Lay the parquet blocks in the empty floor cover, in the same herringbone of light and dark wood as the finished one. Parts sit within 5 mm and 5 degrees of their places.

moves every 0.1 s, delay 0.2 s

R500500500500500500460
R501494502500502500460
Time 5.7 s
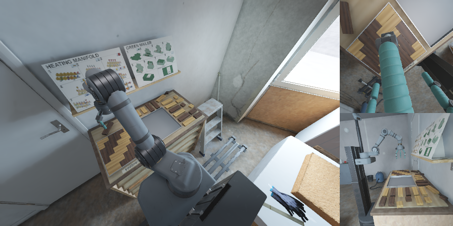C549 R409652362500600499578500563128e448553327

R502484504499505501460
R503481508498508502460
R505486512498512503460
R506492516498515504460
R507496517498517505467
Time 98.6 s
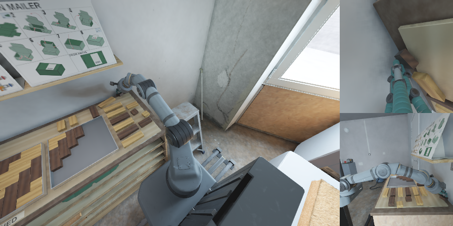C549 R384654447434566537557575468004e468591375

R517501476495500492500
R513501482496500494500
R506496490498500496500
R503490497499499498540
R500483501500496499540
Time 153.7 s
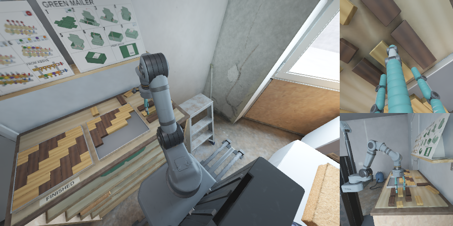C549 R463651395500600500564500423078e485548348

R501508498
R501509499
R501507500
R500505500
R500503500
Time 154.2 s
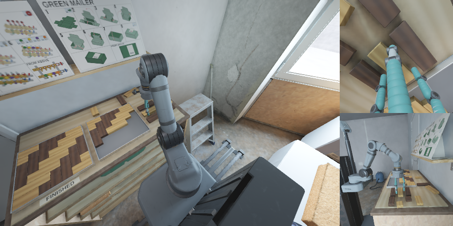C549 R463653394500600499564499423078e485549349

hold
R500500500
R500500500500500500476
hold
hold
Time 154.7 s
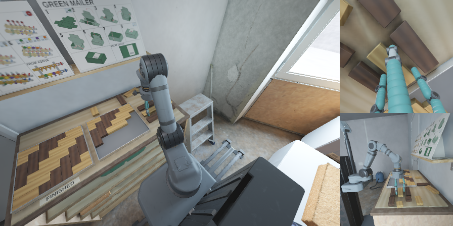C549 R463655394500600499564499423078e484549350

hold
hold
hold
R500499500
R500495500
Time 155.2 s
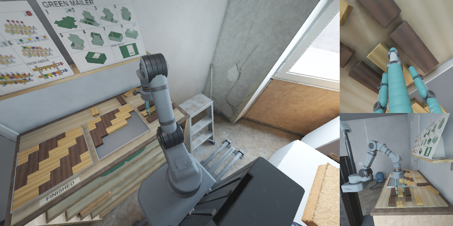C549 R463655394500600499564499423063e484549350

R500489500
R499481499
R496475496
R486475487
R476481477
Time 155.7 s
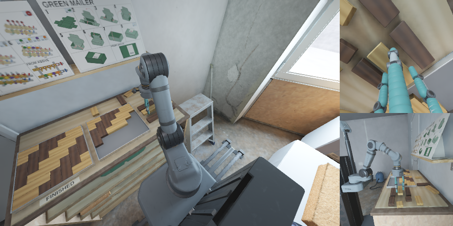C549 R463649394500600500564500423063e485548348

R467489468
R463496464
R462499463499501500500e486496482
R463500464
R463500464
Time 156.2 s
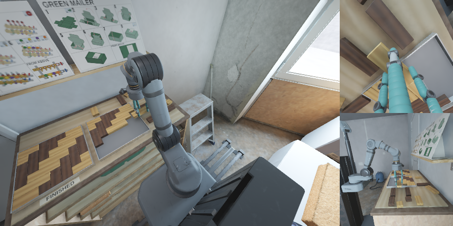C549 R448642379501600500564499423063e480544337

R462501463500500501500
R462500462
R462500463
R462500463
R463501464
